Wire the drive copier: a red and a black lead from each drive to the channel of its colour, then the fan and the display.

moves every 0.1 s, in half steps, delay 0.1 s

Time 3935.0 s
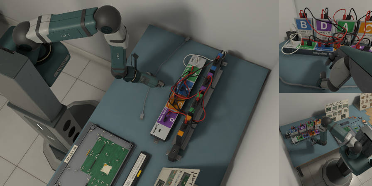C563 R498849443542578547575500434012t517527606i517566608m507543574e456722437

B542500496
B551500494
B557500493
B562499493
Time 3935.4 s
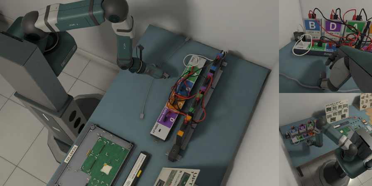C563 R507849458542578546574500433012t517527606i517566608m507543574e466722454

B565499493
B566500494
B563500495
B557500493
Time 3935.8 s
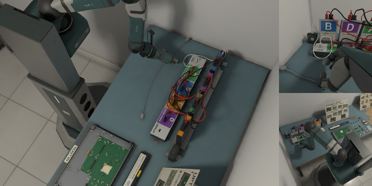C563 R520849480543578545573500431012t517527606i517566608m507543574e479722477

B550500494
B540500496
B529500496
B517500497
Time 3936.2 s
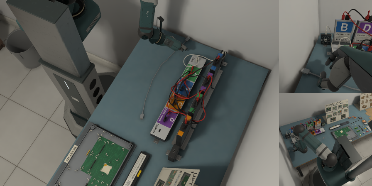C563 R530849496544578544572500430012t517527606i517566608m507543574e487722491

hold
hold
hold
hold
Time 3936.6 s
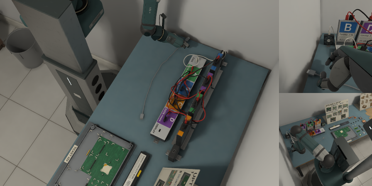C563 R531849497544578544571500430012t517527606i517566608m507543574e488722492

R501500502
hold
hold
R503500507502500499500
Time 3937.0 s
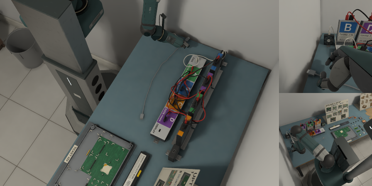C563 R532849497544578544571500430012t517527606i517566608m507543574e488722492

R504502515503498497500
R504502512
hold
hold
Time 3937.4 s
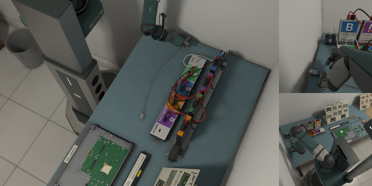C563 R532849499544577545572500430012t517527606i517566608m507543574e489723493

hold
R514522514502498499500
R527544527503496497500
R527546530503496497500
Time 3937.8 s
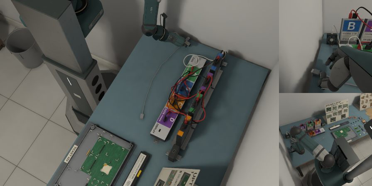C563 R535854502544576547573500431012t517527606i517566608m507543574e490728495

R520534522503498497500
R510518512
hold
hold
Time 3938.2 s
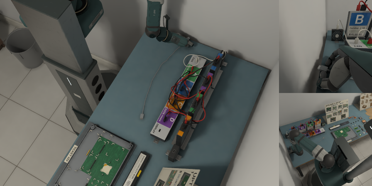C563 R538858505545575549574500432012t517527606i517566607m507543574e491733497

Rt500505500i500495500
hold
hold
Ri501496500
Ri501496500
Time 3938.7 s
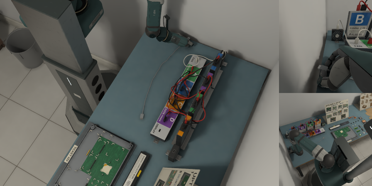C563 R538858505545575549574500432006t518531606i518562607m507543574e491733497

Rt500502500i501496500
R500502500500500500500t500501499i500498499
Rt500506497i501494497m500500497
Rt501510495i502490495
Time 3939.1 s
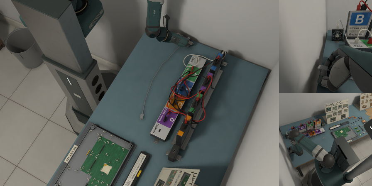C563 R538858505545575549574500432004t518532606i519560607m507543574e491733497

Rt501511496i502489495m500500497
Rm500500497
Rt500511495m500500497
Ri501489494m500500497
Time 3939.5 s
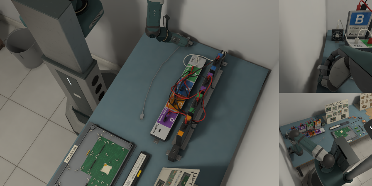C563 R538858505545575549574500432003t518533606i519560608m507544568e491733497

Rm500500497
hold
Rm500500497
hold
Rm500500497
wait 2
R497494497m500501499
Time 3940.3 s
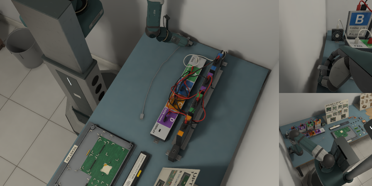C563 R538858505545575549574500432003t518533606i519560608m507544563e491733497

R493484495
R492478493t501509496i501490495
R494476492498500501500t500506498i500493497
R494476492t500504498i500494497
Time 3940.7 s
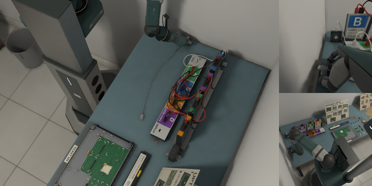C563 R537854504545575548573500432004t518533606i518560608m507545563e490729496

R494480492500502500500
R496488495
hold
hold
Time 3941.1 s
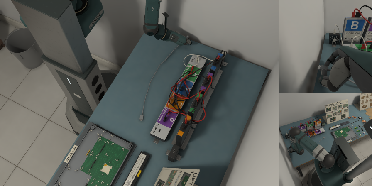C563 R536851503545575548573500431004t518533606i518560608m507545563e489726496

hold
R486490501498498501500
R468482502497498503500
R450472502497496503500
R436464503495496504500
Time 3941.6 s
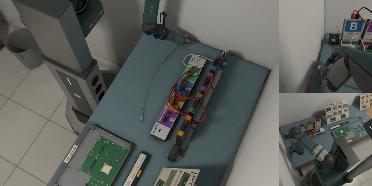C563 R532849503544577547574500432004t518533606i518560608m507545563e488722496

R424452505494496505500t500505498
R419440504495494507500t501506497i502492496
R427424505497496505500t501507496i502491495
R440412505498496504500t501509496i502490495
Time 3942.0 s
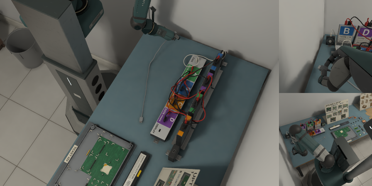C563 R515838503539580545576500435004t518533606i518560608m507545563e483708496

R453404505t501510495i502489494
R470426504t501511495i502488493
R487464503
Rt500509495i501490494
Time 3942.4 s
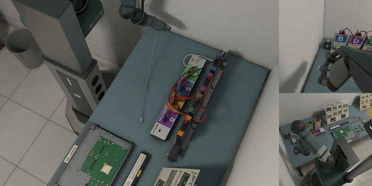C563 R506821504538581545576500435004t518533606i519559608m507545563e474692496

R504502502500500500500t500506497i501493496
Rt500504498i501494497
hold
hold
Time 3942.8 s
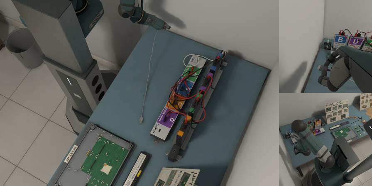C563 R507821504538581545576500435004t518533606i519560608m507545563e474693497

R503498500
hold
R500498500
hold
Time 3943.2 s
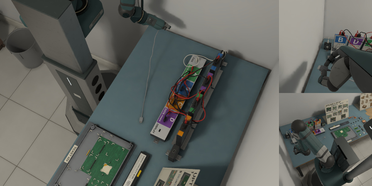C563 R507820504538581545576500435004t518533606i519560608m507545563e474692497

hold
hold
R500498500
hold
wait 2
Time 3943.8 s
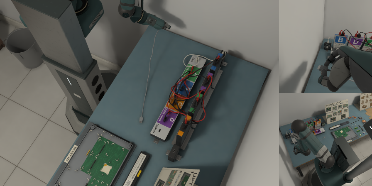C563 R507820504538581545576500435004t518533606i519560608m507545563e473692497

B497500500
B488500500
B474500500
B461500500
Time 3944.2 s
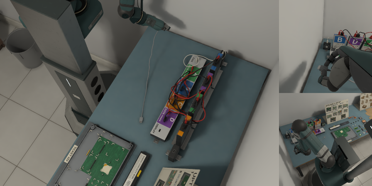C563 R505820500538581545576500435004t518533606i519560608m507545563e471692492

B450500500
B442500500
R500500500 B438500500
B437500500
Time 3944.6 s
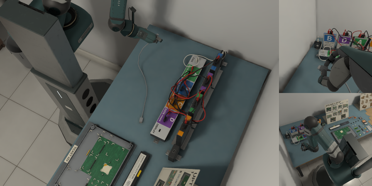C563 R493820479538581545576500435004t518533606i519560608m507545563e459692471

B440500500
B445500500
B453500500
B464500500
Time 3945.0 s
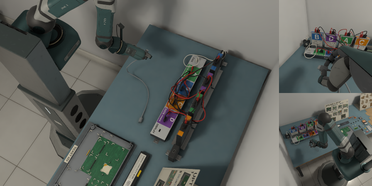C563 R481820458538581545576500435004t518533606i519560608m507545563e447692451

B477500500
B490500500
hold
hold
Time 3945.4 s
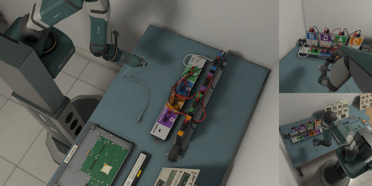C563 R478820453538581545576500435004t518533606i519560608m507545563e444692446

hold
hold
hold
hold
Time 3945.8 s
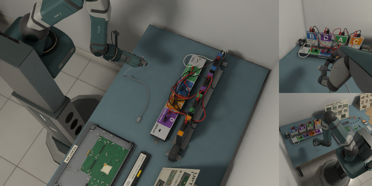C563 R478820453538581545576500435004t518533606i519560608m507545563e445692446

R503498500
hold
R500498500
hold
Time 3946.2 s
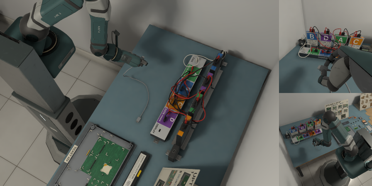C563 R478820453538581545576500435004t518533606i519560608m507545563e444692446

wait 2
R520478518500496500500
R540458537500490500500
R557466557500486500500
R567486569502484499500t501505498i501493496
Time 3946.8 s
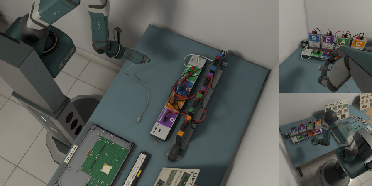C563 R484815458536581547579500439004t518533606i519560608m507545563e439686450

R569498578502482499500t500505498
R565500583502482499500t500506497i501492495
R558498587500482500500t500507497i501491495
R555494589500482500500t500509496i501490494
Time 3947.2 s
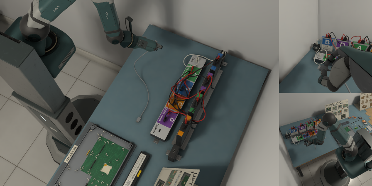C563 R498814475530580552586500450004t518533606i519559608m507545563e440687458

R552492592502482499500t501510495i502489493
R544492588502484499500t501511495i503488493
R526494557
R508496522i502488493
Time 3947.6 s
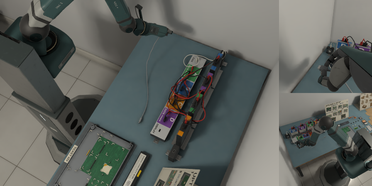C563 R508813493524580555592500461004t518533606i520559608m507545563e440689466

Rt501509496i500490494
Rt500505498i498494496
R500500500500500500500t501504498
hold
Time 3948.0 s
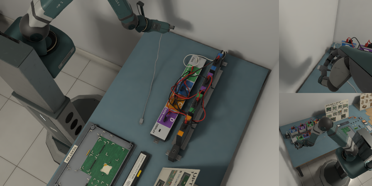C563 R508812494523580556592500461004t518533607i519559608m507545563e440689466

B499500500
Ri501494497 B492500501
B480500502
B466500503
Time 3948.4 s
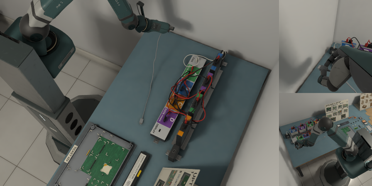C563 R507813493523580555592500461004t518533607i518559608m507545563e438689463

B454500504
B445500505
B439500505
B437500505
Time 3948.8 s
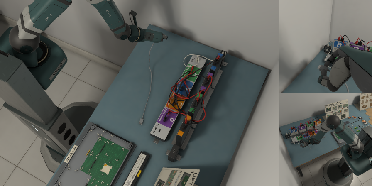C563 R496812476523580556592500462004t518533606i518559608m507545563e427689444

B437500505
B441500505
B448500505
B458500504
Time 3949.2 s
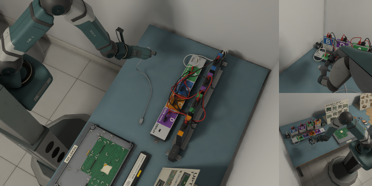C563 R483812455522580556593500463004t518533606i518559608m507545563e414689423

B470500503
B484500501
hold
hold
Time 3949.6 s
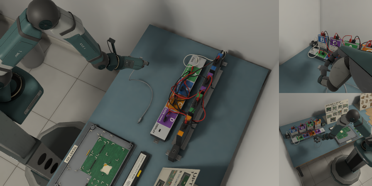C563 R477812446522580556593500464004t518533606i518559608m507545563e410689416

hold
Rt499505498
hold
hold
